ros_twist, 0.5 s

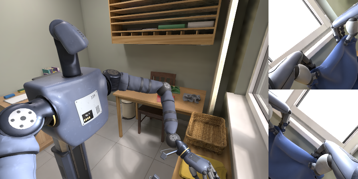R 613 -70 188, 54 13 -83, 81 19 56, 4, tips 14 30 124, 21 50 126, 2 49 126, -13 48 122, -27 49 110. L 616 94 189, 51 -24 -83, -75 35 -56, 2, tips 19 -32 124, 21 -50 125, 2 -48 126, -12 -47 122, -27 -88 110. Base. Camera 538 -355 788, -45 81 -39, 88 47 -3

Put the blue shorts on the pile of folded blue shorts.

right_twist: {linear: {x: -0.049, y: 0.002, z: -0.052}, angular: {x: 0.01, y: -0.02, z: 0.00}}
right_gripper: {position: 0.000}
right_thumb: {thumb_x: 0.000, thumb_y: 0.000, thumb_z: 0.000}
right_index: {index_x: 0.000, index_y: 0.000, index_z: 0.000}
right_middle: {middle_x: 0.000, middle_y: 0.000, middle_z: 0.000}
right_ring: {ring_x: 0.000, ring_y: 0.000, ring_z: 0.000}
right_little: {little_x: 0.000, little_y: 0.000, little_z: 0.000}
left_twist: {linear: {x: -0.050, y: 0.002, z: -0.053}, angular: {x: 0.00, y: -0.01, z: 0.00}}
left_gripper: {position: 0.000}
left_thumb: {thumb_x: 0.000, thumb_y: 0.000, thumb_z: 0.000}
left_index: {index_x: 0.000, index_y: 0.000, index_z: 0.000}
left_middle: {middle_x: 0.000, middle_y: 0.000, middle_z: 0.000}
left_ring: {ring_x: 0.000, ring_y: 0.000, ring_z: 0.000}
left_little: {little_x: 0.000, little_y: 0.000, little_z: 0.000}
cmd_vel: {linear: {x: 0.000, y: 0.000}, angular: {z: 0.000}}
